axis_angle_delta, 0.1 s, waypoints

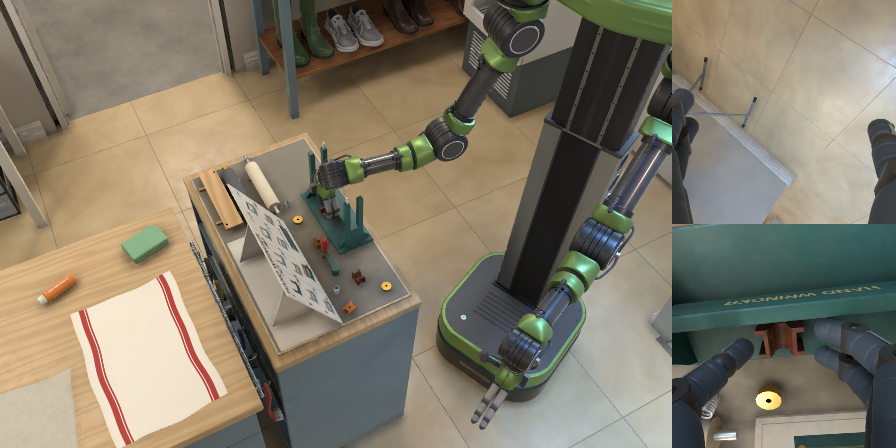R 472 -539 921, -1 0 -100, 39 92 0, 46, tips 0 -32 146, 12 31 147, -12 31 147. L 727 220 980, 48 0 -88, -88 0 -48, 126, tips 0 75 145, 12 -74 147, -12 -74 147. Base. Camera 1464 381 2571, -46 -41 -79, -64 76 -2

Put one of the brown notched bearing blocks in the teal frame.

right position: 0.0 0.0 -1.4; rotation: -0.65 -0.28 -0.71 0.8; gripper: 4.6; thumb: 0.0 0.0 0.0; index: 0.0 0.0 0.0; middle: 0.0 0.0 0.0
left position: 0.0 0.0 0.1; rotation: -0.27 -0.96 -0.05 0.1
